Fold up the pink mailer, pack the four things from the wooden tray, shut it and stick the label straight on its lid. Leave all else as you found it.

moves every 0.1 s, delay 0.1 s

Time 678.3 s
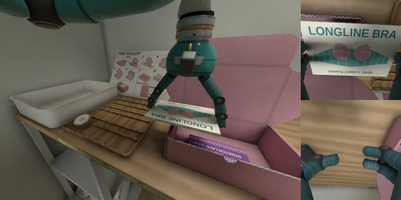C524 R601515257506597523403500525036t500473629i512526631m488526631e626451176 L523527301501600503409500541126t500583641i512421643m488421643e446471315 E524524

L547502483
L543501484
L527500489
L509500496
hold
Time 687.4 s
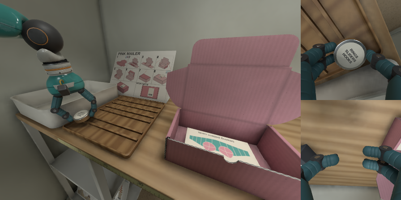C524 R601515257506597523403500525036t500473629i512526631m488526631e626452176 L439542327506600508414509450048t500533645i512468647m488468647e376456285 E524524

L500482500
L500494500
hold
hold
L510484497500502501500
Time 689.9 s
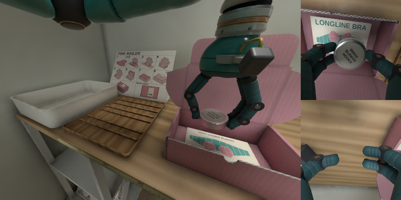C524 R601515257506597523403500525036t500473629i512526631m488526631e626451176 L538526295502600503408501538048t500533645i512468647m488468647e462472313 E524524

L509499497500502500500
hold
hold
hold
hold
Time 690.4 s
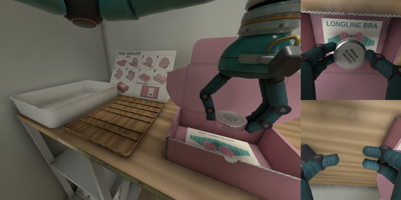C524 R601515257506597523403500525036t500473629i512526631m488526631e626451176 L543526294502600503409500542048t500533645i512468647m488468647e469472310 E524524

L501515501
L501530502
L500536501
L500533501e499514498
L500524500
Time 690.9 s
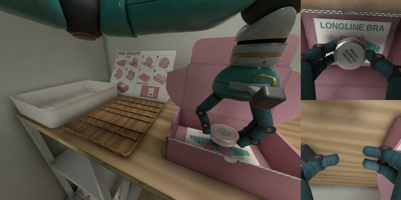C524 R601515257506597523403500525036t500473629i512526631m488526631e626451176 L543540294501600503409500542048t500533645i512468647m488468647e469479309 E524524

L500514500
L500506500
L500502500
hold
hold
L500499500t500493499i500506499m500506499
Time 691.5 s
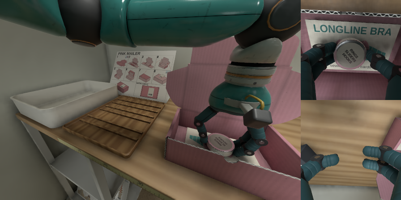C524 R601515257506597523403500525036t500473629i512526631m488526631e626451176 L543544294502600503409500542048t500533645i512468647m488468647e469481309 E524524

L500498500t500501500i500501500m500501500
Lt500501500i500498500m500498500
Lt500502500i500497500m500497500
L500499500t500503500i500496500m500496500
L500498500t500507500i500492500m500493500
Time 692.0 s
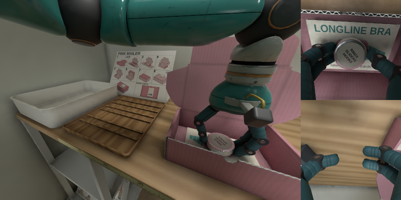C524 R601515257506597523403500525036t500473629i512526631m488526631e626451176 L543543294502600503409500542052t500535646i512466647m488466647e469480309 E524524

L500493500
L499487500
L497476499i500498500
L494467498
L493462498
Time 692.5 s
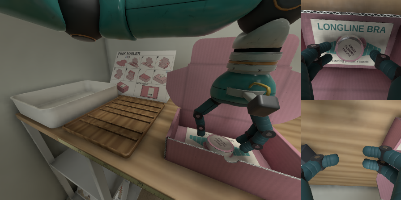C524 R601515257506597523403500525036t500473629i512526631m488526631e626451176 L542535294502600503409500542066t500542646i512459647m488459647e468475310 E524524

L493464498
L496478499
L498493500
hold
hold
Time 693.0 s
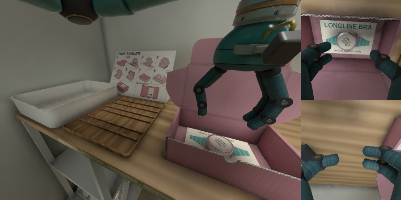C524 R601515257506597523403500525036t500473629i512526631m488526631e626452176 L539523293502600503409500542066t500542646i512459647m488459647e466470311 E524524

B499499500
B493495500
L501500499 B483487499
B474479499
B470476499
B472478499
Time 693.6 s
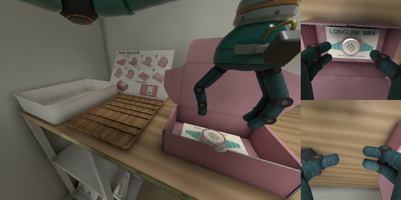C524 R601515257506597523403500525036t500473629i512526631m488526631e627451173 L540523293502600503409500542066t500542646i512459647m488459647e467470309 E524524

B479484499
hold
hold
L499501504
hold
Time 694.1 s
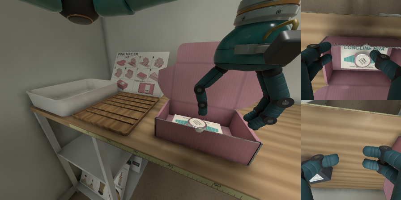C524 R601515257506597523403500525036t500473629i512526631m488526631e626451176 L540523293502600503409500542066t500542646i512459647m488459647e467470311 E524524

hold
hold
hold
hold
hold
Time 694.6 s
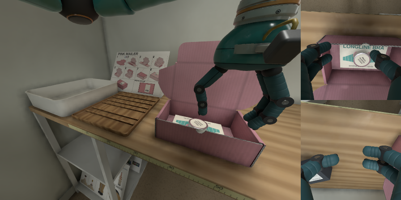C524 R601515257506597523403500525036t500473629i512526631m488526631e626451176 L540523293502600503409500542066t500542646i512459647m488459647e467470311 E524524

hold
E498500
E481499
E453496
E426494
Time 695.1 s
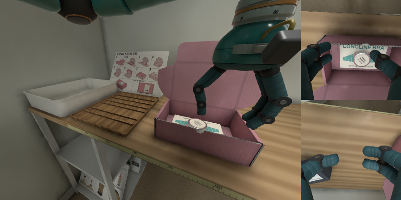C524 R600515261505597524402500522036t500473629i512526631m488526631e628452181 L537523295501600503408500538066t500542646i512459647m488459647e463470310 E522524

E415493
E426494
E453496
hold
hold
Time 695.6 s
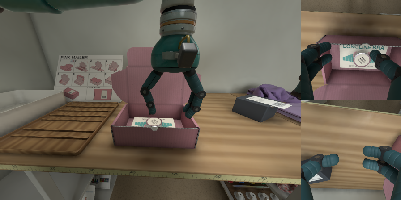C522 R582516293497597524401500487036t500473629i512526631m488526631e636452227 L511524303500600503400500504066t500542646i512459647m488459647e437471292 E502522

hold
hold
hold
hold
R491496508500490500500t500496500i500504500m500504500 L487494506501511498500t500494500i500506500m500506500
R483493516500481501500 L474487513502521497500t500499500i500501500m500501500
